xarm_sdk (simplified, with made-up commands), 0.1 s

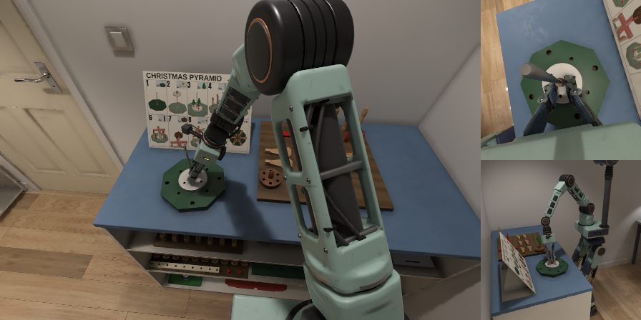R 470 346 67, 0 45 -89, 100 1 0, 19. Base. Head 5 48. Camera -1 142 681, 67 6 -74, 9 -100 0
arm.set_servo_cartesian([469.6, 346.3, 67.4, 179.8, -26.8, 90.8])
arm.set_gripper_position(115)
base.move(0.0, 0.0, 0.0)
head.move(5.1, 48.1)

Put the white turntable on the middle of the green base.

arm.set_servo_cartesian([468.8, 344.2, 67.4, 179.8, -26.3, 90.8])
arm.set_gripper_position(191)
base.move(-0.1, 0.1, 0.0)
head.move(5.1, 48.0)
